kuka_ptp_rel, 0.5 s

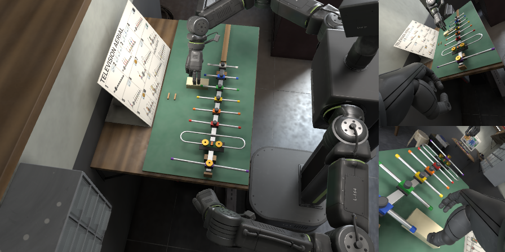R joints 88 42 -96 84 121 -60 -60, 539 -125 83, 0 0 -100, -2 100 0, 52, tips 13 7 104, 20 72 105, 5 72 105, -8 34 56, -18 33 50. L joints 90 91 -80 96 121 -78 -55, 423 433 189, 0 0 -100, -51 86 0, 3, tips 15 -28 91, 15 -51 92, 5 -37 62, -9 -34 56, -18 -33 50. Torso joints 721. Base. Camera 419 700 1122, 10 -49 -87, -99 -16 -2

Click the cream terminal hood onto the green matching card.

R: PTP_REL {A1 -2.19, A2 -0.66, A3 0.11, A4 -1.77, A5 -0.44, A6 0.83, A7 -1.83}
R: GRIP(52.6)
L: PTP_REL {A1 0.00, A2 -0.05, A3 0.00, A4 -0.03, A5 -0.02, A6 -0.01, A7 0.03}
